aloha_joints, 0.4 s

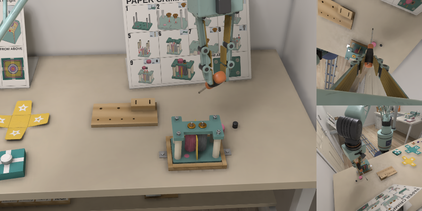R joints 46 46 67 -14 74 -56, 607 -705 215, -25 -7 -97, 26 -97 0, 32. Torso joints 46. Base. Camera -322 -510 869, 77 -3 -63, -5 -100 0
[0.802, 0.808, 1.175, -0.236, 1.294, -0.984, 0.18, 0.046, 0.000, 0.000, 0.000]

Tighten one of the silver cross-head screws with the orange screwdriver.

[0.719, 0.716, 1.348, -0.532, 1.187, -1.236, 0.14, 0.046, 0.000, 0.000, 0.000]
